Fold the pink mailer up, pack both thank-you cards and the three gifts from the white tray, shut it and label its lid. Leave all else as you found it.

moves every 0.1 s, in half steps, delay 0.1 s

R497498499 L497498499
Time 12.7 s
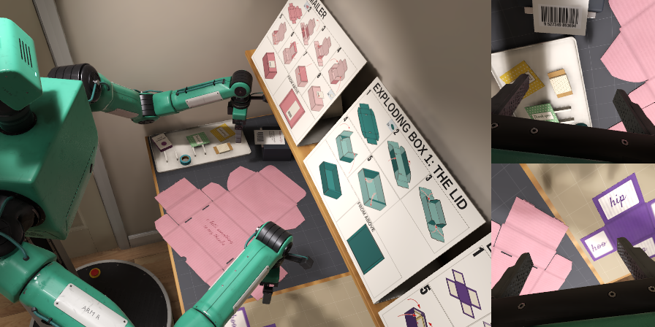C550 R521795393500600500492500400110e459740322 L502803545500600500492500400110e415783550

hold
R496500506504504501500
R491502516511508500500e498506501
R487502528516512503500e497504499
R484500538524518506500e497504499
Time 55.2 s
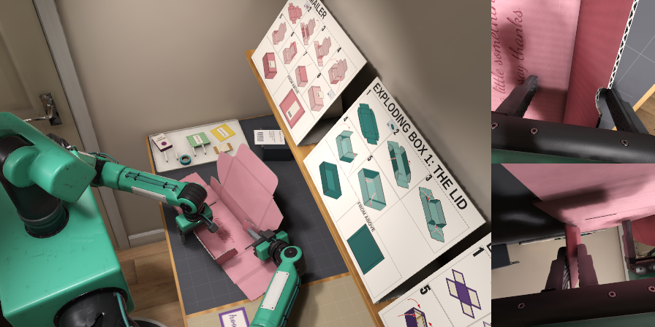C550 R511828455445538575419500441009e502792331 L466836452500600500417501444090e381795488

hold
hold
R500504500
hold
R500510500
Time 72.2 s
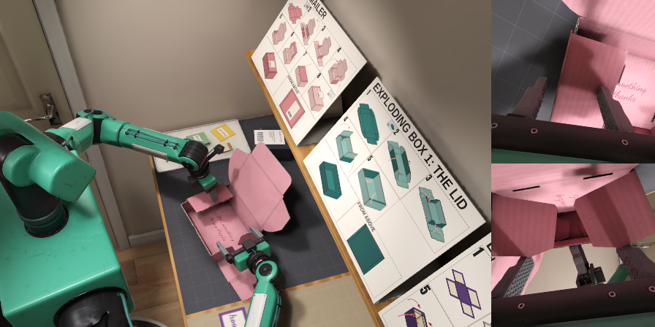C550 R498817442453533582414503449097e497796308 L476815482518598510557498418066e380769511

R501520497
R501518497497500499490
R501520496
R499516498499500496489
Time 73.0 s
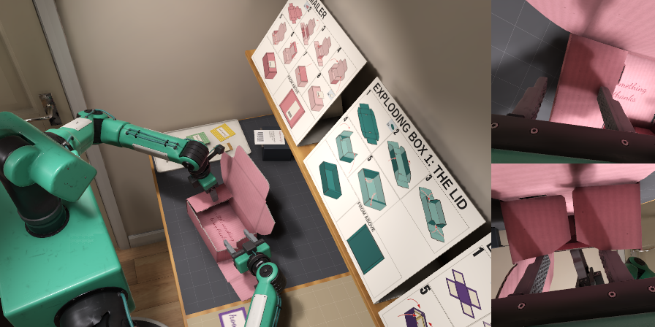C550 R498819442453533582414505448064e496797308 L476815482518598510556498417066e381769511

hold
hold
R499498498500500500500
hold
hold
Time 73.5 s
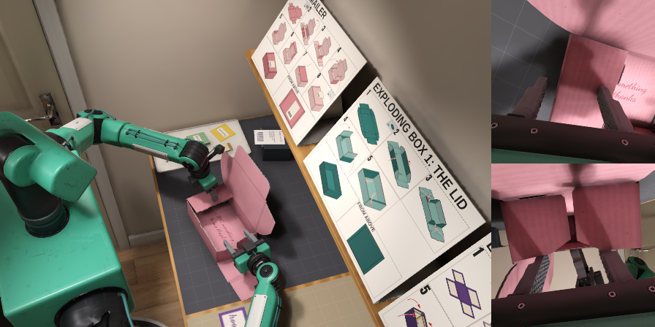C550 R498818442453533582414505448064e496797308 L476815482518598510556498417066e381769512

hold
hold
R499498498
hold
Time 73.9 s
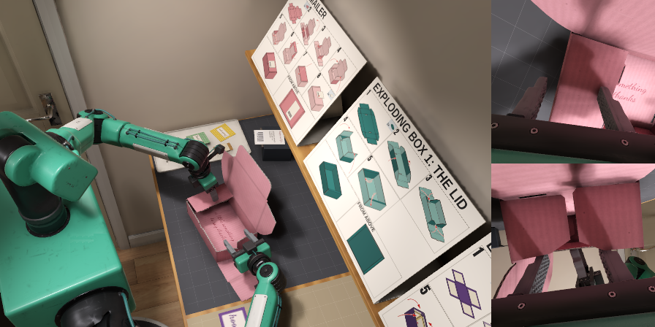C550 R498818442453533582414505448064e496797308 L477815482518598510556498417066e381769512

hold
hold
R497506499500500500506 L507518502512508487500
R496514499498500501500 L514536504522514473500
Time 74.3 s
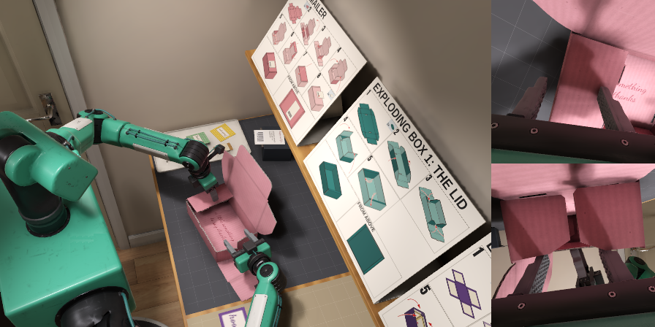C550 R498818442453533582414505449067e496797308 L477816482522597512555498416066e380769511

R493516498 L511546502525512468500
R493516498 L504544501522506467485
R492518501 L498542505518502468500
R492518501497500499500 L491536512517500471467
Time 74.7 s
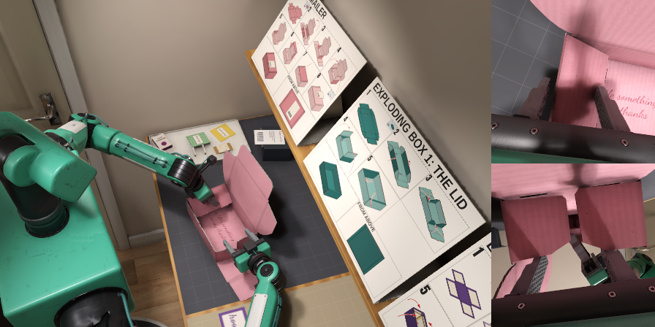C550 R498818443453533582414505448069e496797309 L479825483544586525550500414051e370772509

R492518501 L488520515512500481500
R492518501 L489506512507502489477
R492518501 L495498510503500497500
hold
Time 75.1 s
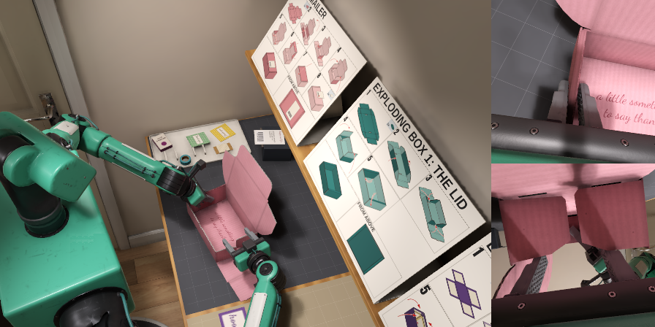C550 R498819444453533582414505449070e496797309 L477828486553580529549499413011e364771508

R493518498 L500496500
hold
hold
L500498500
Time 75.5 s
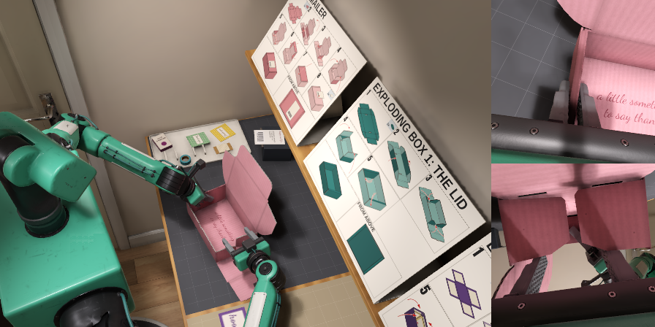C550 R498819444453533582414505449070e496797310 L477827486552580529549499413010e364771508

hold
hold
hold
hold
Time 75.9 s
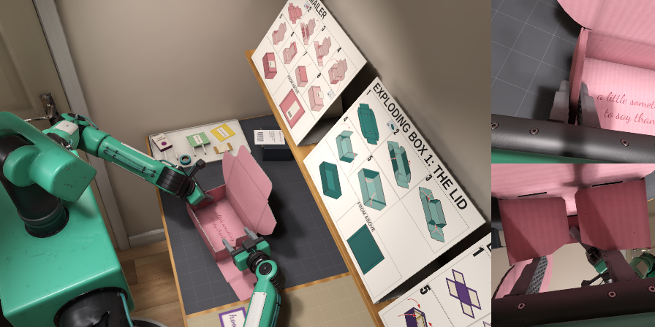C550 R498819444453533582414505449070e496797310 L477827486552580529549499413010e364771508

L500510500
L502524499
L500532500
L499538498
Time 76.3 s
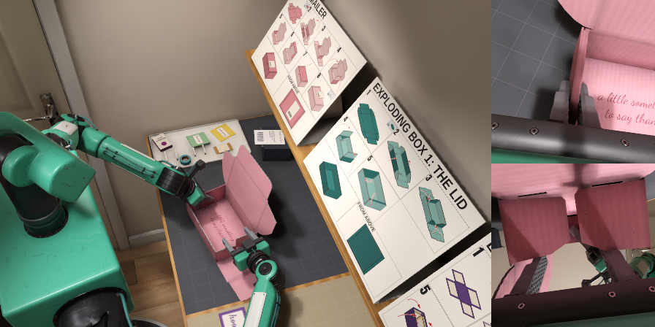C550 R498819444453533582414505449070e496797310 L477829486553579529549499413010e364772507

L499536498
L499536498
R492514501 L499540498
R489508506 L499544498500498500504
